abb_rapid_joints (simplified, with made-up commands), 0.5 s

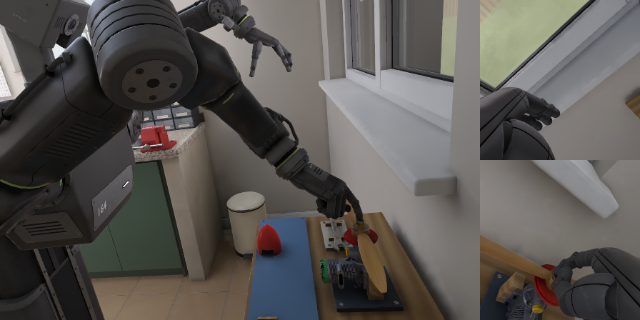R joints 123 14 -132 105 74 -66 118, 546 -70 133, 5 -2 -100, 91 -42 5, 0, tips 27 65 79, 26 85 104, 4 34 54, -8 32 49, -18 31 46. L joints -9 127 33 104 111 -67 34, 480 307 386, 0 0 -100, -100 0 0, 81, tips 13 10 103, 18 -89 104, 3 -90 105, -11 -90 102, -24 -88 86. Torso joints 685. Base. Camera 450 -600 448, -9 94 -31, 99 5 -15
T_ROB_R: MoveAbsJ [123.0,13.6,-131.7,105.1,74.1,-66.0,117.9], v10, fine, tool0;
T_ROB_R: g_MoveTo 0.0;
T_ROB_R: Set_thumb [27.2,65.3,79.2];
T_ROB_R: Set_index [26.2,85.1,104.1];
T_ROB_R: Set_middle [4.3,33.9,54.0];
T_ROB_R: Set_ring [-8.4,31.5,49.4];
T_ROB_R: Set_little [-18.4,31.4,45.6];
T_ROB_L: MoveAbsJ [-9.3,126.8,33.0,104.3,110.8,-66.6,34.1], v10, fine, tool0;
T_ROB_L: g_MoveTo 80.6;
T_ROB_L: Set_thumb [12.6,10.3,103.3];
T_ROB_L: Set_index [17.7,-89.0,104.3];
T_ROB_L: Set_middle [3.3,-89.5,105.2];
T_ROB_L: Set_ring [-10.6,-90.1,102.1];
T_ROB_L: Set_little [-23.6,-87.9,85.7];
Set_torso [684.7];
Set_base [0.0,0.0,0.0];

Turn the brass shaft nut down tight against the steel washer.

T_ROB_R: MoveAbsJ [124.1,15.7,-132.1,109.2,72.9,-66.8,120.0], v40, fine, tool0;
T_ROB_R: Set_thumb [27.5,65.7,79.1];
T_ROB_R: Set_index [23.3,97.5,99.4];
T_ROB_R: Set_middle [4.3,33.2,54.2];
T_ROB_R: Set_ring [-8.5,31.6,49.3];
T_ROB_R: Set_little [-18.2,31.4,45.5];
T_ROB_L: MoveAbsJ [-9.0,126.5,32.9,104.5,110.7,-66.7,34.0], v10, fine, tool0;
Set_base [0.3,-0.1,-0.1];
